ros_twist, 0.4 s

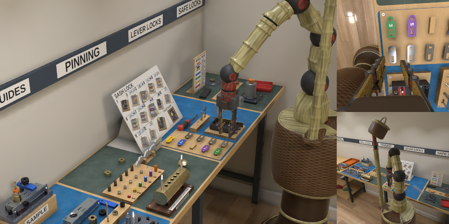R 334 321 75, 0 0 -100, 100 1 0, 38. Base. Camera -406 2231 1137, 43 -79 -43, -88 -48 0

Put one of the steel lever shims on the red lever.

twist: {linear: {x: -0.001, y: 0.003, z: -0.022}, angular: {x: 0.00, y: 0.00, z: 0.00}}
gripper: {position: 0.038}
cmd_vel: {linear: {x: 0.000, y: 0.000}, angular: {z: 0.000}}
